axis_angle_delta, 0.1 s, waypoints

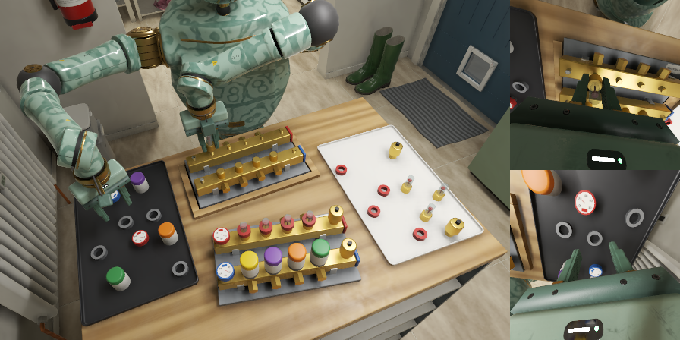R 572 -305 83, 0 0 -100, 64 -76 0, 52. L 404 -74 95, 0 0 -100, -25 97 0, 24. Base. Camera 1056 15 767, -63 3 -78, 10 99 -4

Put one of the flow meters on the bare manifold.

right position: 0.0 0.0 0.0; rotation: -0.51 -0.86 -0.10 0.2
left position: 0.0 0.1 -0.7; rotation: 0.12 0.90 -0.42 0.4; gripper: 0.1
base: 0.0 -0.1 0.0
